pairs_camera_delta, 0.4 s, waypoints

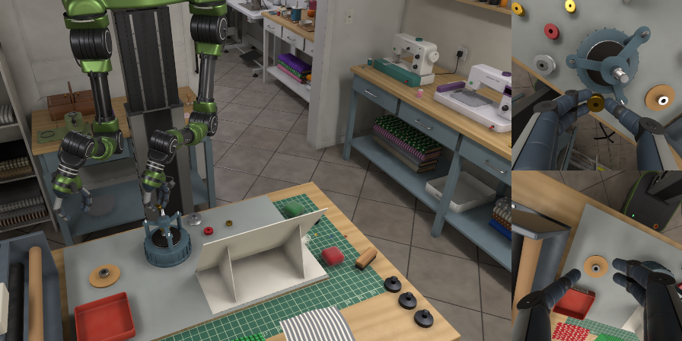R -595 137 1403, 0 83 56, 60 -45 66, 45, tips 0 -32 145, 12 30 146, -12 30 146. L -350 125 1518, 0 84 54, -52 47 -72, 16, tips 0 18 145, 12 -15 146, -12 -16 146. Base. Camera 1971, 0 -83 -55

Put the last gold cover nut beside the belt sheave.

R: position x=+0 y=+0 z=+0 grip=+1 thumb thumb_x=+0 thumb_y=+0 thumb_z=+0 index index_x=+0 index_y=+0 index_z=+0 middle middle_x=+0 middle_y=+0 middle_z=+0 | L: position x=+79 y=-16 z=+70 rotation rx=+0.4 ry=-0.2 rz=-0.5 grip=-15 thumb thumb_x=+0 thumb_y=-8 thumb_z=-3 index index_x=+0 index_y=+8 index_z=-3 middle middle_x=+0 middle_y=+7 middle_z=-2 | base forward=+0 left=+0 turn_left=+0.0
